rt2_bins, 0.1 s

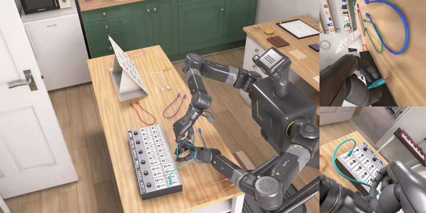R 527 -23 165, 0 0 -100, 98 18 0, 0, tips 18 41 106, 20 49 106, 7 45 63, -10 43 56, -22 42 51. L 546 -58 39, 75 -30 -59, 34 94 -4, 24, tips 15 -27 124, 24 -66 125, 6 -66 125, -10 -40 66, -21 -39 59. Base. Camera 887 928 1213, -20 -75 -63, -95 31 -6

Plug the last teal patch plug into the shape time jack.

0 128 128 128 128 128 128 255 128 128 128 128 128 128 128 128 128 128 128 128 128 128 128 128 128 128 128 128 128 206 128 126 128 128 130 128 128 130 128 128 128 128 128 128 128 128 128 128
